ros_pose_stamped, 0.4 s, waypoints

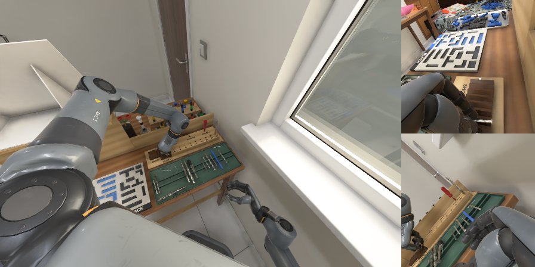R 364 -19 57, -9 98 -17, 99 6 -16, 30, tips 17 23 123, 26 70 125, 6 70 124, -15 70 121. L 472 377 34, 17 30 -94, 97 -19 12, 0, tips 16 -37 124, 24 -54 126, 6 -44 69, -13 -41 61. Base. Head 20 48. Camera 124 27 666, 63 23 -74, 34 -94 0
right_pose: {position: {x: 0.3635, y: -0.0189, z: 0.0574}, orientation: {x: -0.562, y: -0.521, z: -0.394, w: 0.507}}
right_gripper: {position: 0.0303}
right_thumb: {thumb_x: 0.0170, thumb_y: 0.0234, thumb_z: 0.1235}
right_index: {index_x: 0.0256, index_y: 0.0701, index_z: 0.1246}
right_middle: {middle_x: 0.0056, middle_y: 0.0703, middle_z: 0.1245}
right_ring: {ring_x: -0.0147, ring_y: 0.0701, ring_z: 0.1212}
left_pose: {position: {x: 0.4724, y: 0.3766, z: 0.0344}, orientation: {x: -0.753, y: -0.634, z: -0.165, w: 0.060}}
left_gripper: {position: 0.0000}
left_thumb: {thumb_x: 0.0162, thumb_y: -0.0368, thumb_z: 0.1237}
left_index: {index_x: 0.0240, index_y: -0.0535, index_z: 0.1257}
left_middle: {middle_x: 0.0056, middle_y: -0.0443, middle_z: 0.0690}
left_ring: {ring_x: -0.0133, ring_y: -0.0410, ring_z: 0.0611}
base: {forward: 0.0000, left: 0.0000, turn_left: 0.000}
head: {pan: 0.352, tilt: 0.838}

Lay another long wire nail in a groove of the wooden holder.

right_gripper: {position: 0.0307}
right_thumb: {thumb_x: 0.0171, thumb_y: 0.0230, thumb_z: 0.1238}
right_index: {index_x: 0.0256, index_y: 0.0697, index_z: 0.1247}
right_middle: {middle_x: 0.0056, middle_y: 0.0699, middle_z: 0.1246}
right_ring: {ring_x: -0.0148, ring_y: 0.0704, ring_z: 0.1212}
left_pose: {position: {x: 0.4726, y: 0.3770, z: 0.0347}, orientation: {x: -0.753, y: -0.634, z: -0.165, w: 0.060}}
left_gripper: {position: 0.0037}
left_thumb: {thumb_x: 0.0164, thumb_y: -0.0321, thumb_z: 0.1236}
left_index: {index_x: 0.0251, index_y: -0.0605, index_z: 0.1256}
left_middle: {middle_x: 0.0056, middle_y: -0.0443, middle_z: 0.0710}
left_ring: {ring_x: -0.0133, ring_y: -0.0405, ring_z: 0.0631}
